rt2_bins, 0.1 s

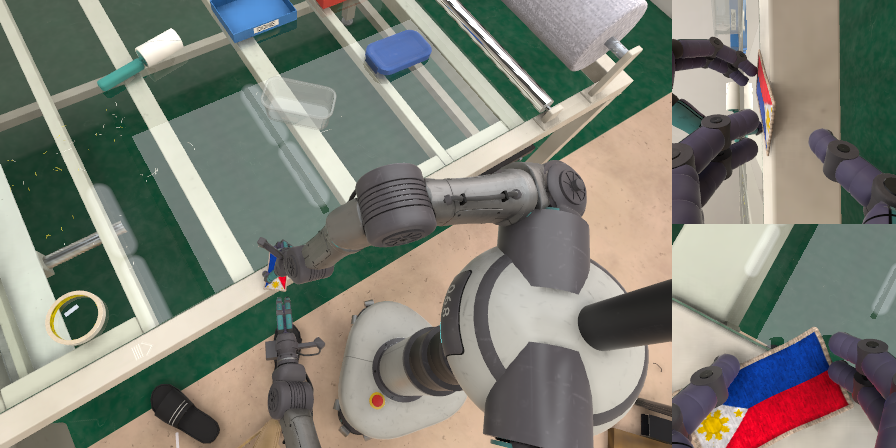R 404 -83 13, 46 -17 -87, -22 -97 7, 41, tips 0 -26 96, 8 25 97, -8 25 97. L 360 -5 2, 33 -92 -23, -8 21 -97, 23, tips 0 17 96, 8 -17 97, -8 -17 97. Camera 292 144 813, 1 -39 -92, -97 -22 8

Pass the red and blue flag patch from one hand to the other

0 127 129 130 128 128 128 132 128 128 128 128 128 128 128 128 128 130 124 127 124 125 127 186 128 128 128 128 128 128 128 128 128
